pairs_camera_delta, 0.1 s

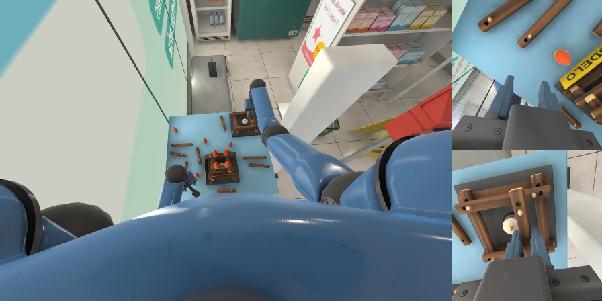R 157 -220 941, 0 41 91, 100 -9 4, 17. L -186 182 770, 0 41 91, 80 -54 25, 42. Base. Camera 860, 0 -42 -91

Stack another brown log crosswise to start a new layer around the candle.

R: position x=+0 y=+1 z=-1 rotation rx=+0.1 ry=+0.0 rz=+0.0 grip=-17 | L: position x=+0 y=+0 z=+0 | base forward=+0 left=+0 turn_left=+0.0
